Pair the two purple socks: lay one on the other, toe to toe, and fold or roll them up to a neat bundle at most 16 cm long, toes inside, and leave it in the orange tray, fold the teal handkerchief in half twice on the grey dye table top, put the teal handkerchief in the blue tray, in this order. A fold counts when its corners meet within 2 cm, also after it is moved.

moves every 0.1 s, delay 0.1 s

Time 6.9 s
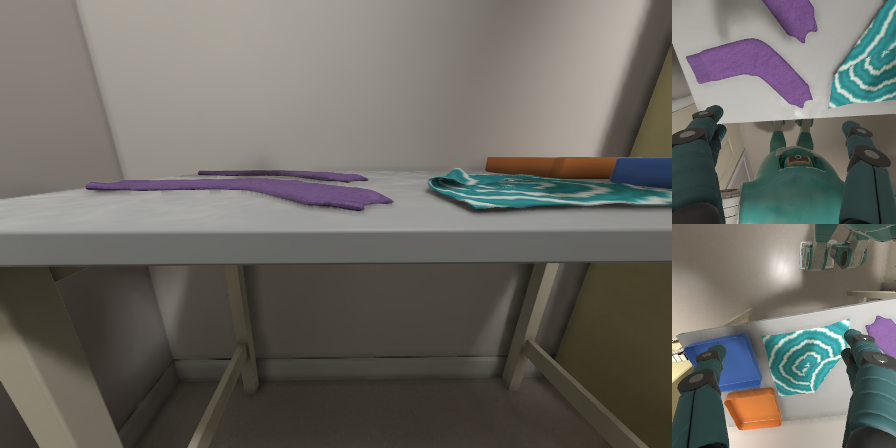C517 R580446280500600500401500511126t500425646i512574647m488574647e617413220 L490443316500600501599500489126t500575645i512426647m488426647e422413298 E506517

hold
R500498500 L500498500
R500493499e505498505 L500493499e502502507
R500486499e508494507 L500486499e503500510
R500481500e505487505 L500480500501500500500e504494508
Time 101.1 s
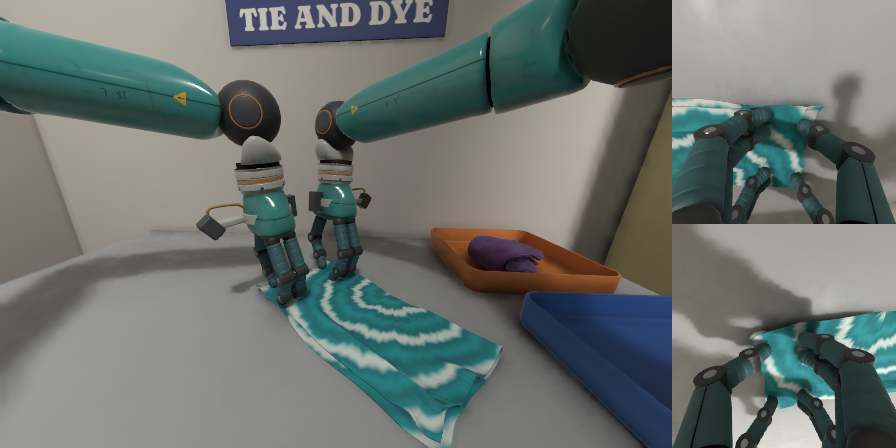C517 R498549338495599490564496423029t500477645i512523646m488523647e552478291 L481548323508600505437501577027t500523645i512478646m488478646e406477296 E506517

Rt500498501 Lt500499500
Rt500497501 Lt500501501i500500501
R500503499t500503501i500496501m500494500 Lt500497500i500502501m500503500
Lt500492498i500507499m500507498
Rt500504500i500495500m500494499 L499502501t500487495i500511497m500510497
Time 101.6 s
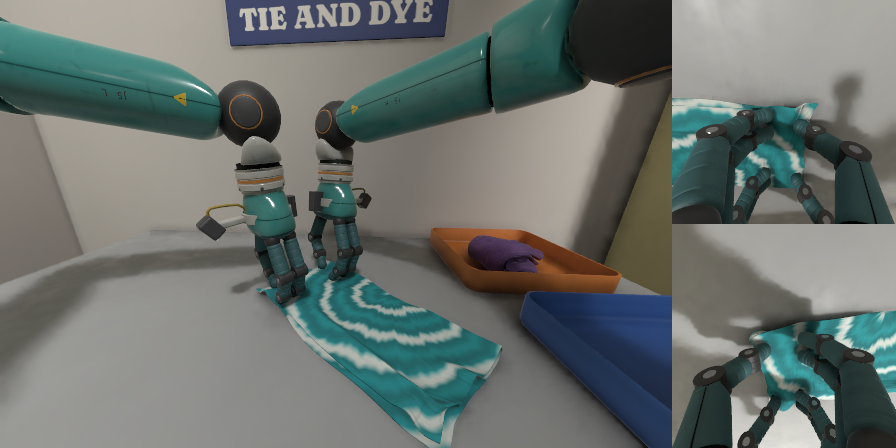C517 R498549338495599490564496423028t500477645i512523647m488522647e553478291 L481548323508600504437502577020t500519644i512481645m488482646e406478296 E506517

R501503500t500505500i500494499m500494499 Lt500488495i500510497m500510497
Rt500505500i500494500m500494500 L500502501i500508498
Ri500495500 L500502500t500492498m500509498
Rt500504500i500495500m500495500 Lt500495499i500506499
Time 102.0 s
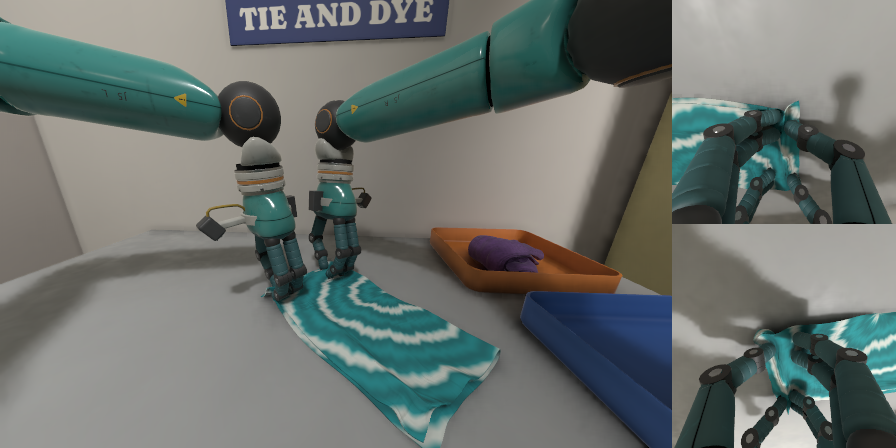C517 R498549338495599490564496423016t500483645i512517647m488514647e552478291 L481548323508600504437502577001t500508640i512489643m488490644e406478296 E506517

Rt500504501i500495500m500494500 L500502500t500494499m500506499
Rt500504500i500495500m500494500 L500503500t500493498i500506499m500507498
Rt500505500i500494500m500494500 Li500507498
R500503500t500506499i500493499m500493499 Lt500492497m500508497
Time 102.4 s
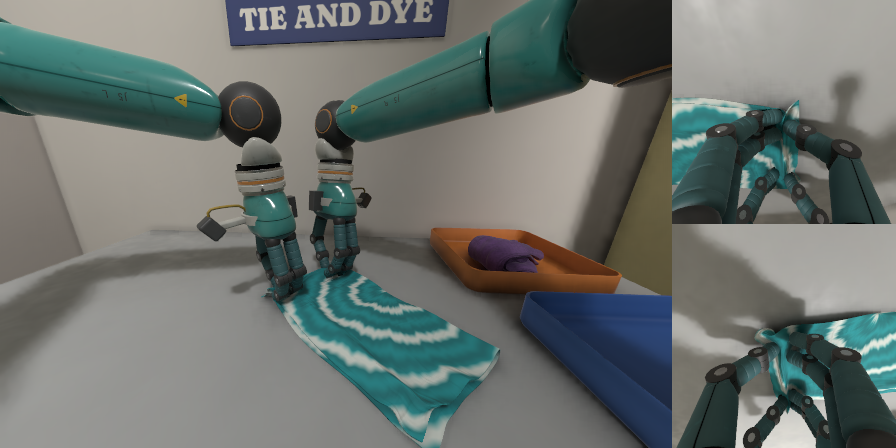C517 R498549338495599490564495423008t500486646i512514647m488509647e552478291 L481548323508600505437501577000t500508642i512490644m488491645e406478296 E506517

Rt500501500i500498499m500493499 Li500508498
Rt500502499i500497499m500497499 L499503501
Rt500508497i500492497m500494497
Rt500514494i500487495m500489494
Rt500517492i500485494m500487493 L499503500m500509497
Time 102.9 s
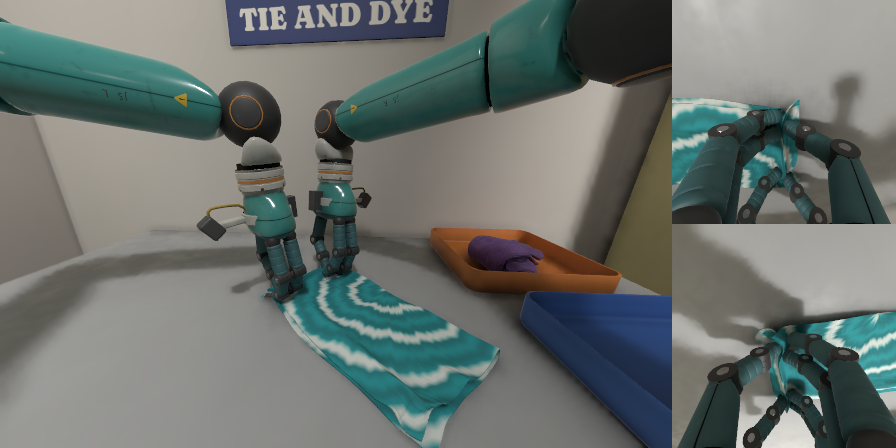C517 R498549338495599489564495423003t500488646i512512647m488505647e552478291 L481548323508600505437502577000t500507642i512490645m488491645e406478296 E506517

hold
Lt500491497i500508497
hold
Lt500491496
Lt500491496i500509497m500510496
R502498500 L500499500
